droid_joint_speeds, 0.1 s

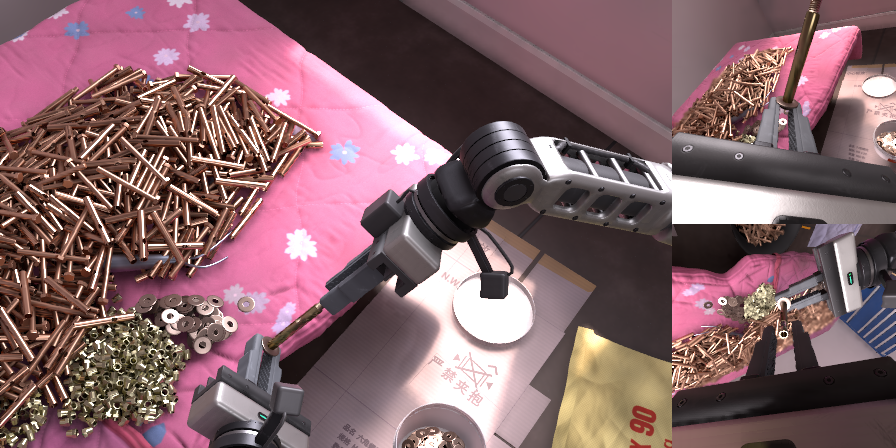R joints 60 46 -47 109 84 -70 -150, 489 -102 270, 32 63 -71, -46 76 46, 20. L joints 33 22 -44 105 39 -43 -37, 525 -29 188, 60 -71 -37, -74 -33 -59, 12. Torso joints 26. Camera 238 197 972, 37 -42 -83, -72 -69 3

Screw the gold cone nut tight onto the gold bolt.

[0.00, 0.00, 0.00, 0.00, 0.00, 0.00, 0.00, 1.00, 0.00, 0.00, 0.00, 0.00, 0.00, 0.00, 0.00, 1.00, 0.000]
